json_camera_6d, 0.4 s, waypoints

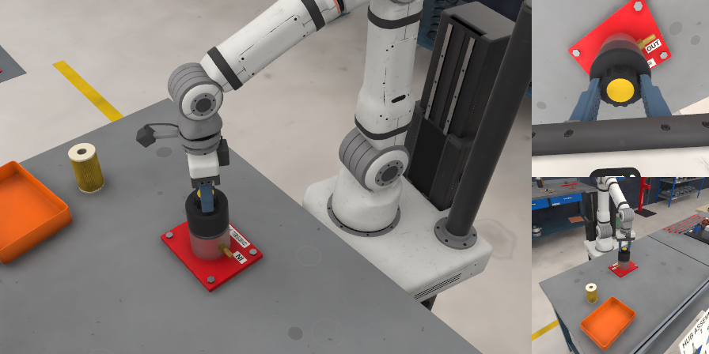R -109 32 974, 0 73 69, -19 -68 71, 45. Base. Camera 846, 0 -73 -69
{"arm": {"position": [-0.109, 0.032, 0.974], "rotation": [-0.981, 0.131, -0.145, -0.195, -0.676, 0.711], "gripper": 0.045}, "base": [0.000, 0.000, 0.000]}

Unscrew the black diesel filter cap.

{"arm": {"position": [-0.109, 0.032, 0.974], "rotation": [-0.981, 0.130, -0.145, -0.195, -0.676, 0.711], "gripper": 0.056}, "base": [0.000, 0.000, 0.000]}
